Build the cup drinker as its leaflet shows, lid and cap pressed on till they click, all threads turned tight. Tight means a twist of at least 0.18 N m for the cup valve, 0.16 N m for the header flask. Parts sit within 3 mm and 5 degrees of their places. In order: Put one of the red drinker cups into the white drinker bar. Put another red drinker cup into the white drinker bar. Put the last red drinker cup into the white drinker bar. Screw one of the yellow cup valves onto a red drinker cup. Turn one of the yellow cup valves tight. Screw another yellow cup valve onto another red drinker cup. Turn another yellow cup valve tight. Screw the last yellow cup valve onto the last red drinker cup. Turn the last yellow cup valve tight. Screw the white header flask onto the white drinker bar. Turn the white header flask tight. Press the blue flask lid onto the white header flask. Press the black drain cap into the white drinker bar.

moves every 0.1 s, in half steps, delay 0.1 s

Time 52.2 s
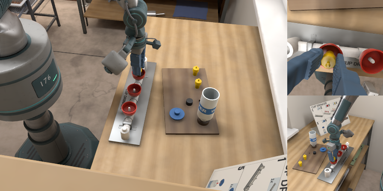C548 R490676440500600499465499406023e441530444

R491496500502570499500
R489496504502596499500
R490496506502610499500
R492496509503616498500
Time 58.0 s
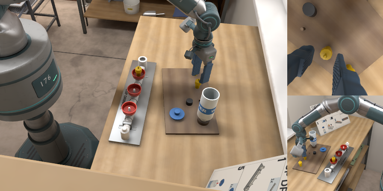C548 R549682442501600500458501591040e467570446

R500528496
R500520496
R500508496
hold
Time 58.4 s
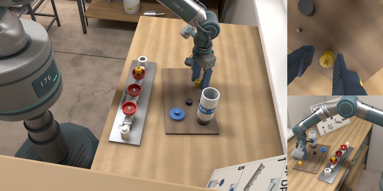C548 R549688441500600500458500591040e468574445

hold
R496498500500500500460
hold
hold
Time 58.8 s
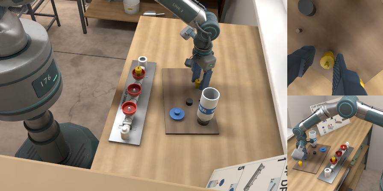C548 R549688441500600500458500591025e468574445

hold
R497494499
R497476499
R496458498
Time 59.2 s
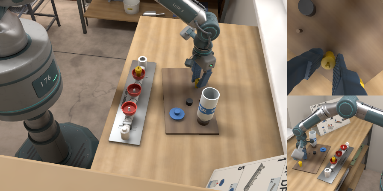C548 R549687441500600500458500591024e468573445

R488444495499492498500
R479440491500480500500
R454442485500458500500
R430450473501436502500
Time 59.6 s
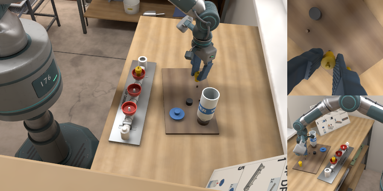C548 R546677440501600500448501586024e465565445

R408458465501414502500
R397464460499400503500
R389470460499396503500
R387472459498396504500
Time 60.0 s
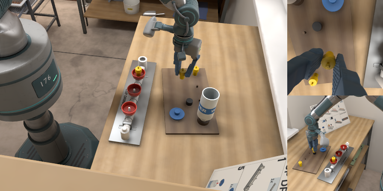C548 R524668432501600501403501526024e451541440

R389474460498394504500
R389476460499394503500
R392484460499398503500
R398492462498404501500
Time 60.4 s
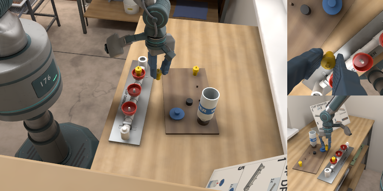C548 R500664423501600501413501450024e438528436

R415504468497418502500
R433516476497436502500
R457526485498460501500
R477528492500480500500
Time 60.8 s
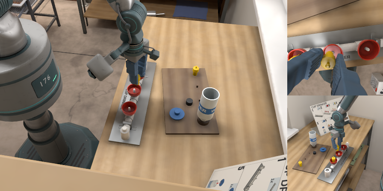C548 R486667418500600500447500415024e434525432

R491516496
R497504499
hold
hold
hold
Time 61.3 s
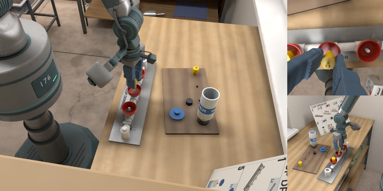C548 R485670418500600500449500414024e435526432

hold
R499498503
hold
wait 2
R497508499
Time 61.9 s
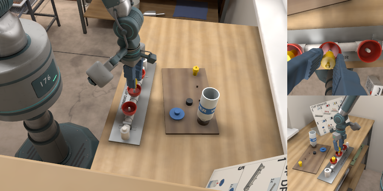C548 R485670418500600500449500414024e435526432

R498520501
R500522500
R500516500
R497508499
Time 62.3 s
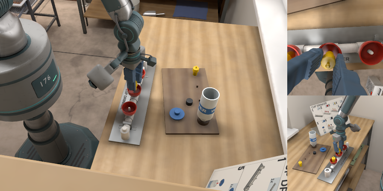C548 R486674418500600500449500414024e438529431

R498502501
R497500499500500500500
hold
hold
R495500503500536500500
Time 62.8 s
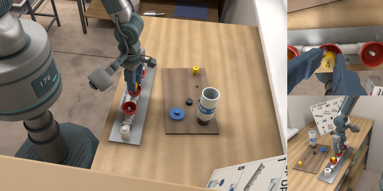C548 R485675418500600500450500414024e438529431

R491500505500574500500
R491500508500598500500
R492500509502608499500
R494500510502614499500
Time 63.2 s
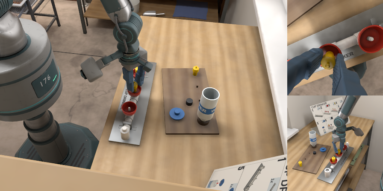C548 R484675419500600499411500454024e438528432

R495500512502616499500
R500500512502616496500
R502500512502616496500
R504500511502616496500
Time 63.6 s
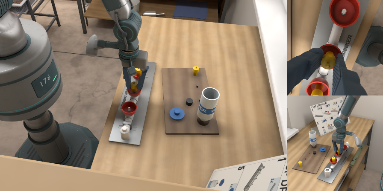C548 R484675422499600499407499537024e438528434

R506500510501616495500
R508500507501616495500
R510500506500616496500
R511500503500616496500
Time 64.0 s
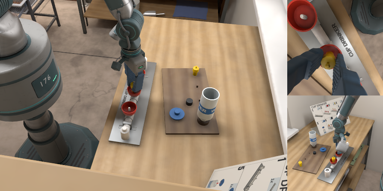C548 R486675424499600500468500595024e439529435

R512500500500616496500
R510500497498616497500
R509500495498616497500
R507500492498616497500
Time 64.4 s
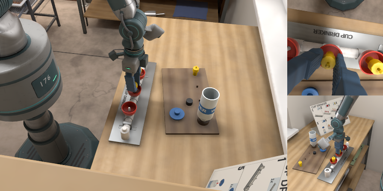C548 R488675423499600500551500586024e440530434

R506500490499616498500
R503500489499616498500
R500500488497616499500
R498500488497616499500
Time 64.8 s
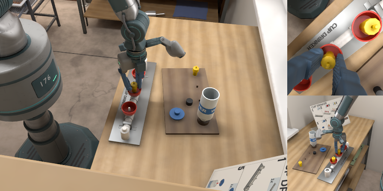C548 R490675422500600500596500527024e440530433

R496500489499614498500
R494500490499602498500
R493500492498582501500
R495500496498546501500
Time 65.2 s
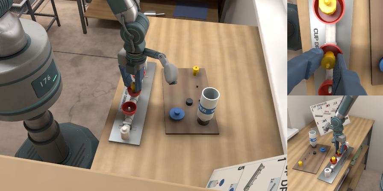C548 R489675419500600500581500441024e440530432

hold
R497500499498502501500
hold
hold
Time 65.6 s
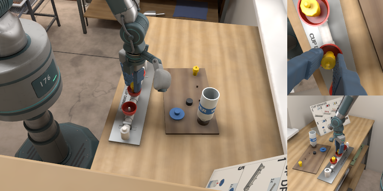C548 R489675419499600500572500431024e440530432

R498500501500500500513
hold
hold
hold
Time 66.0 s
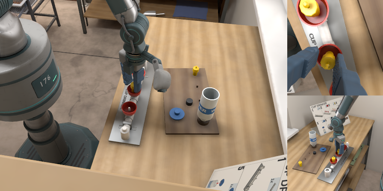C548 R489675419499600500572500431037e440530432

R498498501500494500500
R503496501500464500500
R506496503500430500500
R508496509500404500500
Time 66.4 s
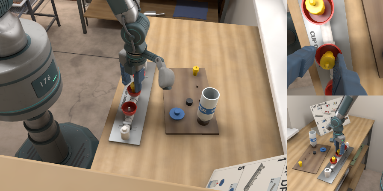C548 R490675419499600500588500452037e440531432

R503496514500390500500
R500496516500384500500
R496496516500384500500
R492498514500386500500
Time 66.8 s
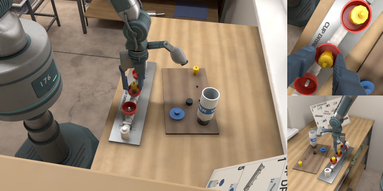C548 R491675422499600499594501534037e441530434

R489498513500386500500
R485498511500384500500
R484498509501384502500
R482498505501386502500
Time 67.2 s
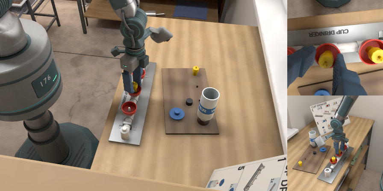C548 R489675424500600499545501589037e440530435

R482496501501386502500
R482496497501386502500
R483498494501384502500
R483498491498384501500
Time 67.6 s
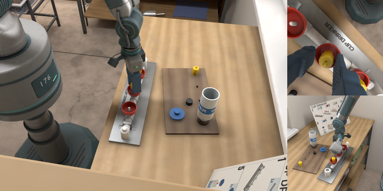C548 R485675424501600500452500587037e438528435

R485498490498386501500
R490498487499386503500
R493498483499384503500
R496498484500384500500
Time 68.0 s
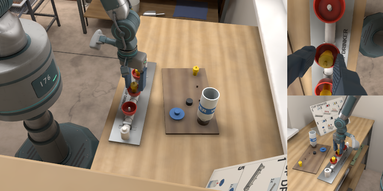C548 R483675422500600500405500531037e437528434

R498498485500384500500
R503498485498386501500
R506498487498388501500
R508498493498400501500
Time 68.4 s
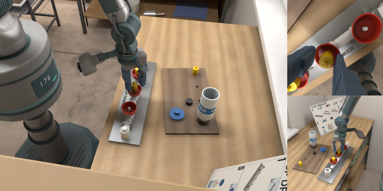C548 R484675418500600501421500439037e438528431

R508498498497420499500
R506496499499454498500
R500496500500484500500
hold
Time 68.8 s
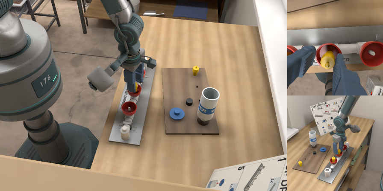C548 R485675418500600500450500413037e438529431

R498498501
R498498501499502498463
hold
R498498501500500500500
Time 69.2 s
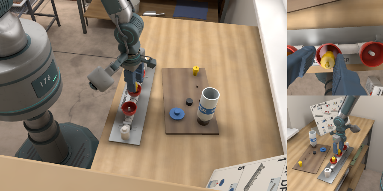C548 R485675418500600500450500414032e438529431

hold
hold
hold
R497498499502506499500
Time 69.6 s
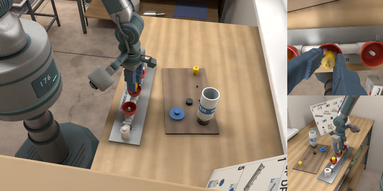C548 R485675418499600499450499414023e438529431

R496498500501536497500
R493498504501570497500
R492498507502596499500
R492498509502610499500
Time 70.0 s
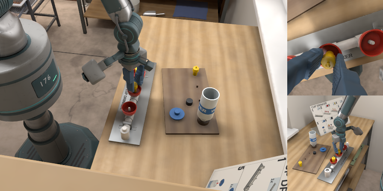C548 R484675419499600499417499445024e438529432

R494498510502614496500
R497498511502616496500
R500498512502616496500
R501498511502614496500
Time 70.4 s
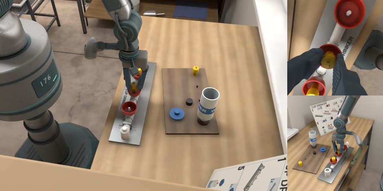C548 R484675422499600499404499528024e438528433

R504498511501614495500
R506498510501616495500
R508498507500616496500
R509498504500614496500
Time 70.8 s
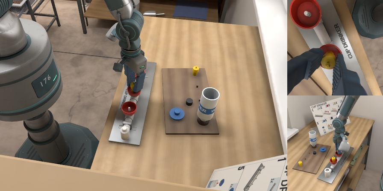C548 R486675424499600500459499591024e439529434

R510498501500614496500
R509498500498616497500
R510498497498616497500
R509498495498616497500
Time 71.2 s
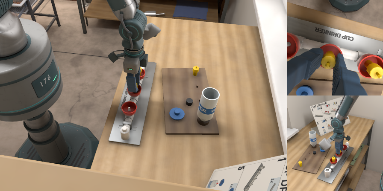C548 R488675423499600501543500590024e440530434

R508498493496614498500
R506498490497614499500
R503498489497616499500
R500498488497616499500
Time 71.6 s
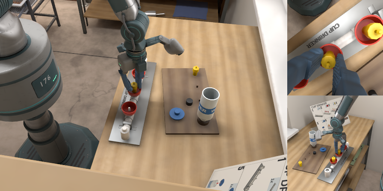C548 R490675422500600500593500537024e440530433

R499498489497614499500
R496498489498612501500
R495498491500600500500
R493498492500580500500
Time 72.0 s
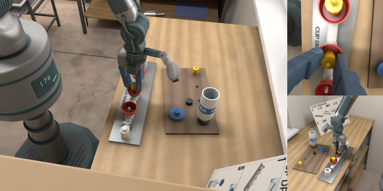C548 R489675419500600500585500447024e440530432

R495498496498546501500
R497498499498516501500
hold
R500498500500500500500
